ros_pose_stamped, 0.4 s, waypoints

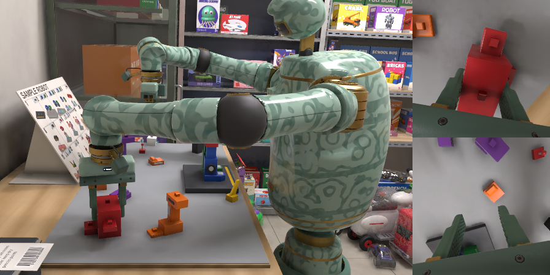R 527 -139 169, -1 0 -100, -7 -100 0, 49. L 584 280 50, 0 0 -100, 97 26 0, 46. Base. Camera 436 1020 416, -7 -97 -25, -100 6 5
right_pose: {position: {x: 0.5267, y: -0.1386, z: 0.1686}, orientation: {x: -0.999, y: 0.034, z: 0.003, w: 0.000}}
right_gripper: {position: 0.0485}
left_pose: {position: {x: 0.5839, y: 0.2803, z: 0.0501}, orientation: {x: -0.609, y: -0.793, z: 0.002, w: 0.001}}
left_gripper: {position: 0.0456}
base: {forward: 0.0000, left: 0.0000, turn_left: 0.000}

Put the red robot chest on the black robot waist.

right_pose: {position: {x: 0.5947, y: -0.1826, z: 0.1331}, orientation: {x: -0.972, y: -0.236, z: -0.001, w: -0.002}}
left_pose: {position: {x: 0.5843, y: 0.2803, z: 0.0495}, orientation: {x: -0.609, y: -0.793, z: -0.002, w: 0.000}}
left_gripper: {position: 0.0354}
base: {forward: -0.0001, left: -0.0001, turn_left: 0.000}
